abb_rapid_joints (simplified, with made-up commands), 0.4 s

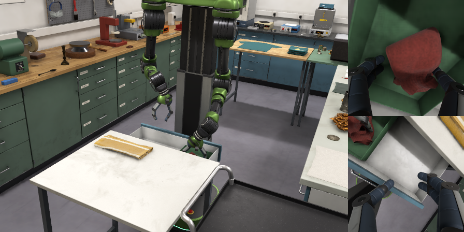R joints -40 -33 133 27 -90 84, 233 -68 205, 31 -3 -95, 65 -72 23, 50, tips 0 -34 145, 12 33 147, -12 33 146. L joints 10 -26 97 43 -67 88, 288 189 24, 0 0 -100, 42 -91 0, 99, tips 0 62 144, 12 -53 147, -12 -55 146. Torso joints 740. Base. Camera 1844 827 1045, -82 -41 -41, -46 88 4
T_ROB_R: MoveAbsJ [-39.9,-33.5,133.1,27.1,-90.0,84.4], v10, fine, tool0;
T_ROB_R: g_MoveTo 49.9;
T_ROB_R: Set_thumb [0.0,-34.0,145.3];
T_ROB_R: Set_index [11.5,32.7,146.8];
T_ROB_R: Set_middle [-11.5,33.2,146.0];
T_ROB_L: MoveAbsJ [10.3,-26.0,97.2,42.8,-66.6,88.5], v10, fine, tool0;
T_ROB_L: g_MoveTo 98.6;
T_ROB_L: Set_thumb [0.0,61.6,143.7];
T_ROB_L: Set_index [11.5,-53.0,147.1];
T_ROB_L: Set_middle [-11.5,-55.4,146.1];
Set_torso [739.7];
Set_base [0.0,0.0,0.0];

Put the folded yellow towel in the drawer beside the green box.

T_ROB_R: MoveAbsJ [-14.6,-26.8,129.4,33.5,-95.1,84.2], v300, fine, tool0;
T_ROB_R: g_MoveTo 50.2;
T_ROB_R: Set_thumb [0.0,-33.7,145.1];
T_ROB_R: Set_index [11.5,32.6,146.9];
T_ROB_R: Set_middle [-11.5,32.9,145.9];
T_ROB_L: MoveAbsJ [10.3,-26.0,97.3,42.7,-66.6,88.6], v10, fine, tool0;
T_ROB_L: g_MoveTo 90.4;
T_ROB_L: Set_thumb [0.0,54.6,145.3];
T_ROB_L: Set_index [11.5,-52.7,146.7];
T_ROB_L: Set_middle [-11.5,-53.6,146.8];
